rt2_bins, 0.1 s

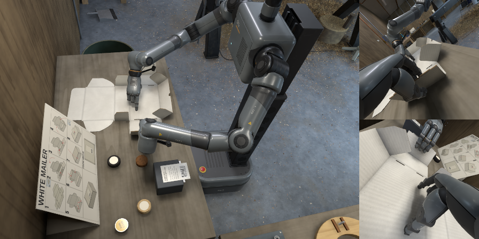R 576 -31 15, 1 2 -100, 23 97 2, 67, tips 17 -12 122, 28 100 125, 6 44 75, -13 41 67. L 522 196 52, -1 -32 -95, 0 95 -32, 25, tips 17 -26 124, 25 -67 125, 6 -67 125, -14 -67 121. Base. Camera 580 927 1105, -16 -59 -79, -99 13 10

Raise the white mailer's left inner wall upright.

0 128 128 128 128 128 128 116 128 128 128 128 128 128 128 128 128 128 128 128 128 128 128 128 128 128 210 128 127 128 127 129 128 128 129 128 128 129 128 128 128 128
